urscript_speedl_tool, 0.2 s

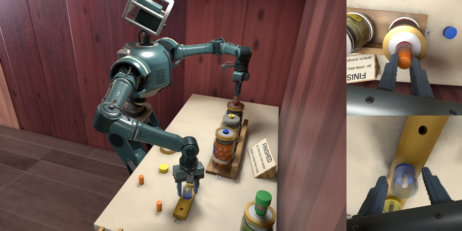R 68 745 780, 1 100 0, -97 1 -24, 54. L 343 534 1276, 0 100 0, 47 0 88, 20. Base. Camera 791, 1 47 88, 100 -2 0

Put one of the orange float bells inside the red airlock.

speedl(in_tool([0.000, -0.001, 0.002, 0.00, 0.00, 0.00]), a=5) # right
rq_move(130) # right
speedl(in_tool([0.000, 0.000, 0.019, 0.00, 0.00, 0.00]), a=5) # left
rq_move(215) # left
set_base([0.000, 0.000, 0.00])
